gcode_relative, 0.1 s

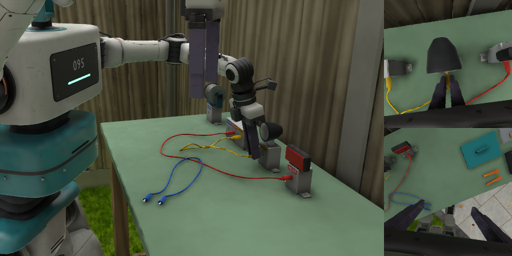R 437 -54 1181, 0 0 -100, 0 -100 0, 128. L 517 337 888, 20 13 -97, 53 -85 0, 11. Base. Camera 582 -801 1350, -21 92 -32, 97 22 1

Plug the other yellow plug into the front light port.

T2 G91 G1 X1.9 Y1.4 Z-0.1 A0.0 B0.0 C0.0 S0.0
